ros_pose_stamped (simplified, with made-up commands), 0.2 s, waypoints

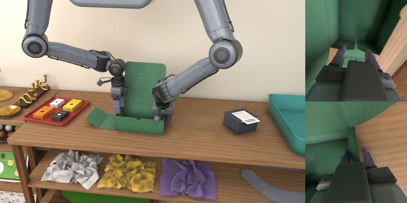R 186 -167 894, 45 -3 -89, 2 -100 4, 41. L 166 58 946, 0 -1 -100, -100 -1 0, 61. Base. Camera -966 -308 1544, 89 16 -43, 18 -98 1
right_pose: {position: {x: 0.1861, y: -0.1674, z: 0.8942}, orientation: {x: 0.972, y: 0.014, z: 0.233, w: 0.019}}
right_gripper: {position: 0.0405}
left_pose: {position: {x: 0.1663, y: 0.0575, z: 0.9464}, orientation: {x: 0.710, y: -0.704, z: 0.003, w: 0.000}}
left_gripper: {position: 0.0613}
base: {forward: 0.0000, left: 0.0000, turn_left: 0.000}

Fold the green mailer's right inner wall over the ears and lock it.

right_pose: {position: {x: 0.1877, y: -0.1721, z: 0.8933}, orientation: {x: 0.972, y: 0.012, z: 0.233, w: 0.024}}
right_gripper: {position: 0.0050}
left_pose: {position: {x: 0.1663, y: 0.0605, z: 0.9383}, orientation: {x: 0.710, y: -0.704, z: -0.001, w: 0.000}}
left_gripper: {position: 0.0623}
base: {forward: -0.0002, left: 0.0001, turn_left: 0.000}
